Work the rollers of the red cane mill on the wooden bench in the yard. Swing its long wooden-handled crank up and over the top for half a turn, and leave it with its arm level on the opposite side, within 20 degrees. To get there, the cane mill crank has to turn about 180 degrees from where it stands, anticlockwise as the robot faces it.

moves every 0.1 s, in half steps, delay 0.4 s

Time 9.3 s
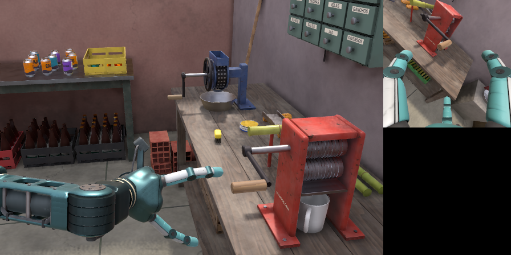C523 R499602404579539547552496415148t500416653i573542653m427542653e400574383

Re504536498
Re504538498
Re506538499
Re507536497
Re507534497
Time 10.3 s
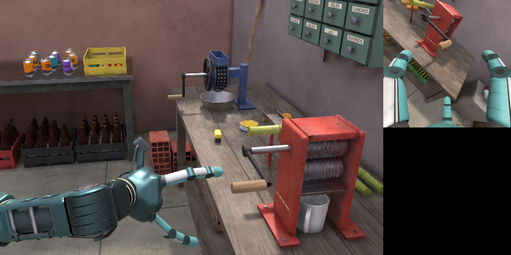C523 R499602404579539547552496415148t500416653i573542653m427542653e402593383

Re512530496
Re512530496
Re512530496
Re513528495
Re513528495
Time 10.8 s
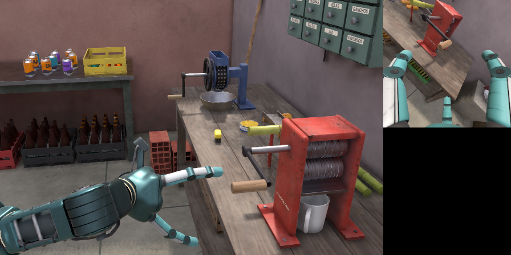C523 R499602404579539547552496415148t500416653i573542653m427542653e404601382

Re513526495
Re513524495
Re513524495
Re515524496
Re515524496
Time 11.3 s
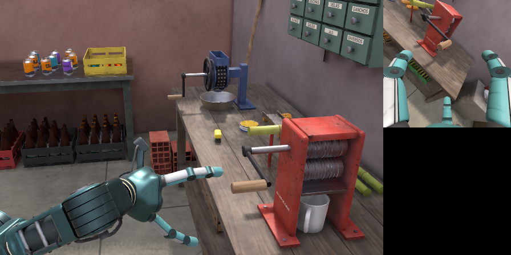C523 R499602404579539547552496415148t500416653i573542653m427542653e407609381

Re515522496
Re515520496
Re515520496
Re515520496
Re515520496
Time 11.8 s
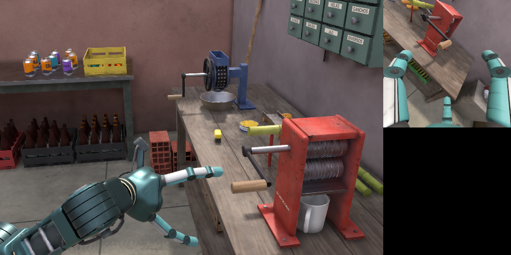C523 R499602404579539547552496415148t500416653i573542653m427542653e411615380

Re515518496
Re515518496
Re513516495
Re512514496
Re509510497
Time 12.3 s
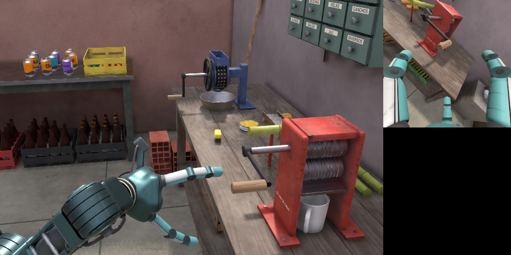C523 R499602404579539547552496415148t500416653i573542653m427542653e415621379

R500502500e507510497
Re507508497
Re507508497
Re507506497
hold
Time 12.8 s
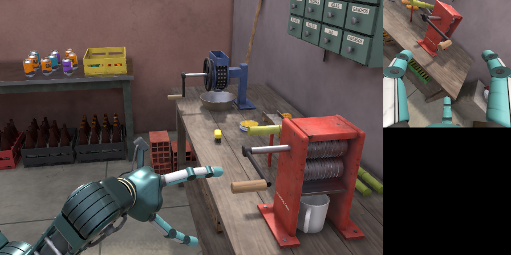C523 R499602404579539547552496415148t500416653i573542653m427542653e418624377

Re504504498
hold
Re503506499
hold
hold
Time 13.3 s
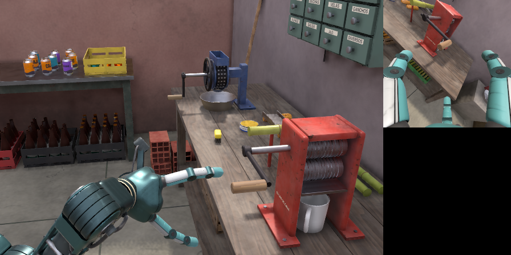C523 R499602404579539547552496415148t500416653i573542653m427542653e419626377

hold
hold
R503506509504508498500t500503500i498499500m502499500
R508512520508516496500t500508500i493496500m507496500
R512518532510522492500t500512500i490494500m510494500
R516518537511524491500t500510500i490494500m510494500
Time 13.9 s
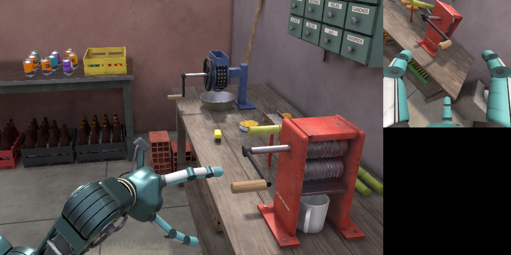C523 R499602404579539547552496415148t500416653i573542653m427542653e420627377

R516520537512526489500t500508500i491495500m509495500
R514520536514528490500t500505500i491495500m509495500
R512518535514528490500t500505500i490495500m509495500
R512518535512526489500t500506500i491495500m509495500
R513518533512526489500t500507500i490495500m509495500
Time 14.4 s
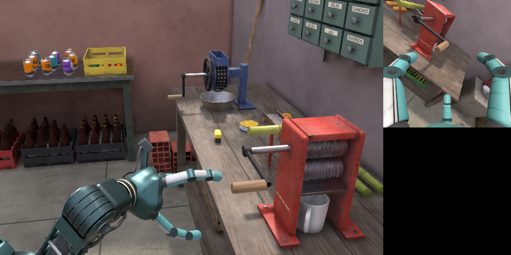C523 R502605410587532537540499408129t500427653i563536653m437536653e417636383

R513518533512526489500t500508500i490494500m510494500
R515516532512528489500t500508500i490494500m510494500
R514514529512528489500t500508500i490494500m510494500
R515512527512528489500t500508500i490494500m510494500
R517512524512526489500t500508500i489494500m511494500
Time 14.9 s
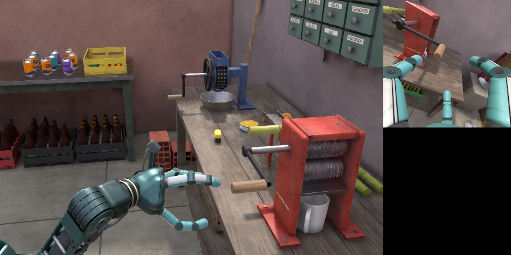C523 R506609418596521518516508402103t500437653i550529653m450529653e410648395

R519512522512526489500t500510500i495497500m505497500
R521510519512528489500t500512500i495497500m505497500
R522508517512528489500t500512500i495497500m505497500
R524504514512526489500t500506500
R533500513508518491500t500506500i495497500m505497500
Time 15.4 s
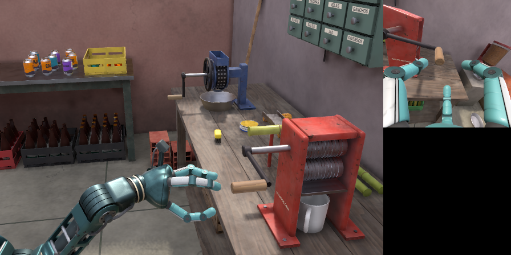C523 R511612425599510495493519402072t500449653i535520653m464521653e404654406

R543500512503510495500t500506500i495497500m505497500
R546500510501504498500i495497500m505497500
R543500508t500506500i495497500m505497500
R531500504t500506500i495497500m505497500
R519500501t500506500i495497500m505497500
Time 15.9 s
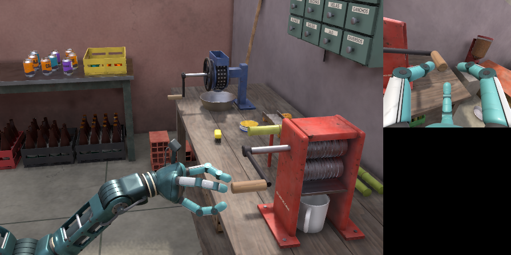C523 R517614429596503474474530408052t500462653i528516653m472516653e403654415

Rt500506500i495497500m505497500
Rt500506500i495497500m505497500
R500500500t500501499i495497499m505497499
Rt500500499i499499499m505497499
Rm505497500
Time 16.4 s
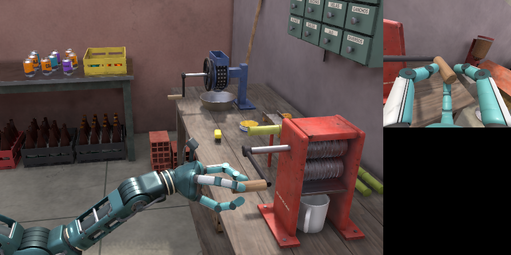C523 R527614430596502472473531409034t500472653i521512653m479512653e409647417

hold
Rm504498500
Rt500507498i492495497m507496496
R500498500t500518492i477487487m521488485
R500486500492500497500t500525488i471483480m528484478
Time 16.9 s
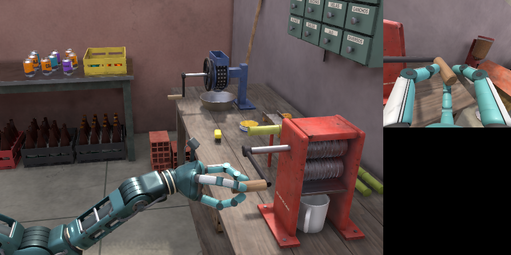C523 R527614430596502472473531409026t500473653i518510653m486508652e409647417

R499472502482500495500
R498452503471500492500i471483479m528484478
R497440508464500492500t500526486i468481475m531482474
R495436514460500492500t500529484i465480471m534480470
R494438515460502492500t500530483i464479469m535480468
R493440522460502492500
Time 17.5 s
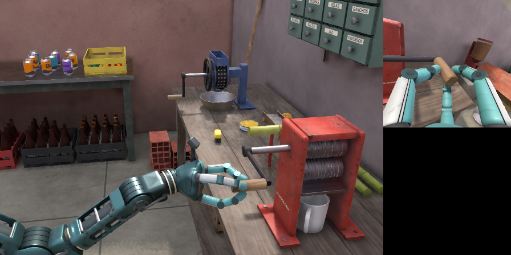C523 R528612430596500472473526407021t500476652i516509652m488507652e410647416

R492440526460502492500
R491442530460500492500
R492446533460500492500
R490450536460500492500
R489454541460502492500
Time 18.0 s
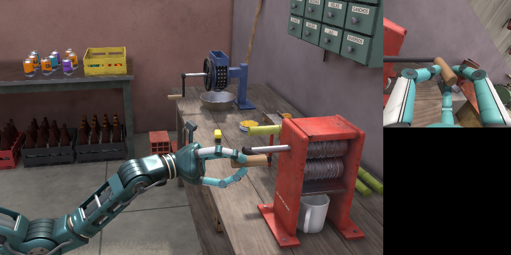C523 R527597433596484475474494404020t500477651i516509652m488507652e414641418

R490456544461502490500
R487458547461500490500
R488464550460500492500
R487466551460500492500
R486470556460500492500
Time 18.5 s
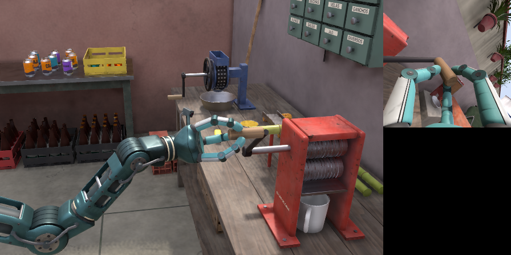C523 R526584442594471484473461412020t500477651i516509652m488507652e417635422

R485474558461500490500
R485480560461502490500
R485484560461500490500
R484488562460500492500
R484494562460500492500
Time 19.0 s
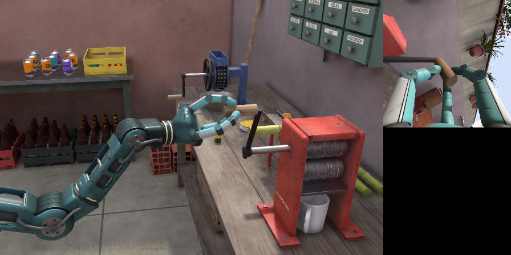C523 R524574454592461497470434431020t500477651i516509652m488507652e419629428

R483498564460500492500
R484502562461500490500
R484508562461500490500
R484512562460500492500
R484516562460500492500
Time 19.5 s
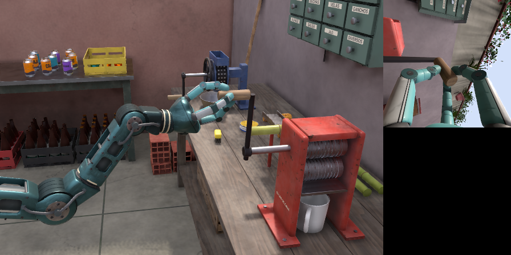C523 R521570469589457511464416459020t500477651i516509652m488507652e418624435

R484522559460498492500
R485526558460498492500
R485530558460500492500
R484534555461500490500
R486538553461498490500
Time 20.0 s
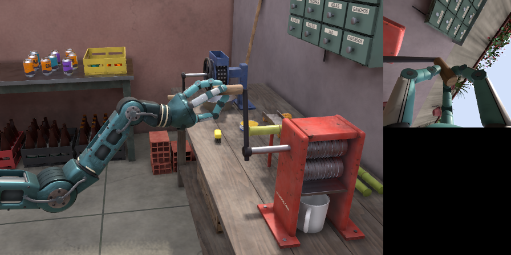C523 R518572485587458527459409491020t500477651i516509652m488507652e416621442

R486542549460498492500t500529484i463479469m536481468
R486546546460498492500
R486550541460498492500
R487552540460498492500
R488556535460500492500i463480468m536481467
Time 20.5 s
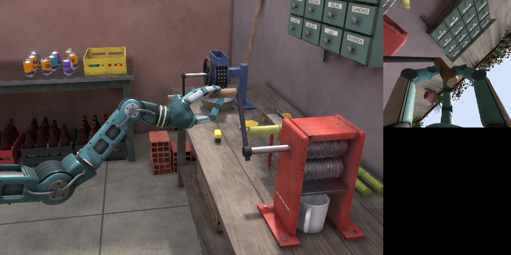C523 R516579498584465541453415523020t500477651i516509652m488507652e413620447

R489558531460498492500m536481467
R489562527460498492500m536481467
R490562522460498492500m536481467
R490564518460498492500m536481467
R491562513461498493500m536481467
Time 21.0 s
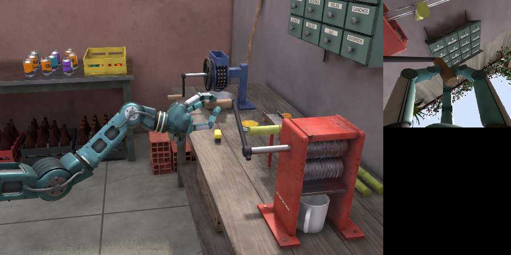C523 R514591508583477551448432552020t500477651i516509652m488507652e410620451

R492558509465498495500m536481467
R492550504472498495500t500522489i470484478m529485477
R493538503479498495500t500508497i489494494m511494494
R494530501485498497500t500499500i501500500m499500500
Rt500499500
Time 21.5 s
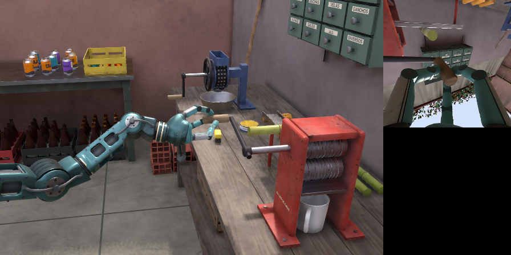C523 R513605514581491557445458572020t500477651i516509652m488507652e408622453

Rt500499500i501501500m499501500
R497508501t500499499i501501499m499500499
Rt500495500i506504500m495503499
Rt500487500i512507500m484509499
R496502499t500482501i516509501m477513499
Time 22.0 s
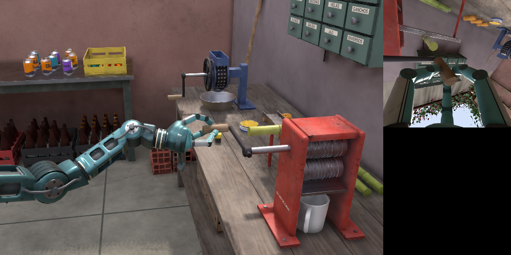C523 R513613514581499558444472578025t500474652i518510652m486508653e407623453

R477500494t500487501m482510500
R455500491t500499500i504502500m496503500
R431500487t500499500i504502500m498501500
R418500485t500493500i508504500m495503500
R423500486t500486500i513507500m489507500
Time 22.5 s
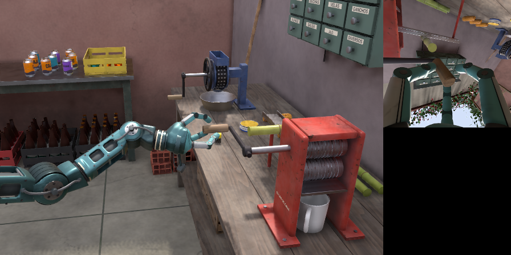C523 R512614515581499559443472577051t500462652i527516652m473516652e406624453

R439500487t500489500i511507500m489506500
R458500491t500496500
R473500494
R487500498
hold
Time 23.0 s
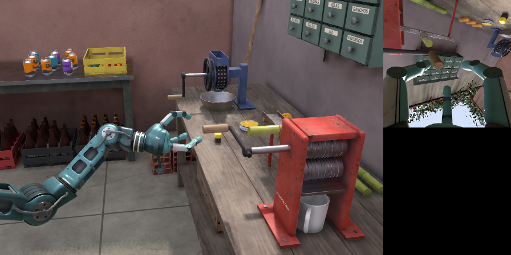C523 R495614512581499559443472577076t500451652i539522653m461523652e397640451

R500498500
hold
hold
hold
hold
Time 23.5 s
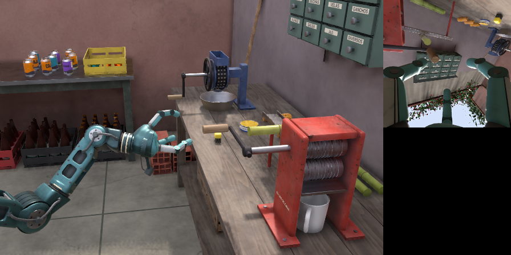C523 R489614510581499559443472577089t500447652i546526653m454527652e393644450

R500500500
hold
hold
hold
hold
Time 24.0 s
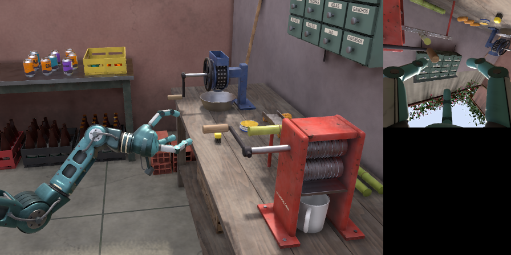C523 R489614510581499559443472577089t500447652i546526653m454527652e393644450

hold
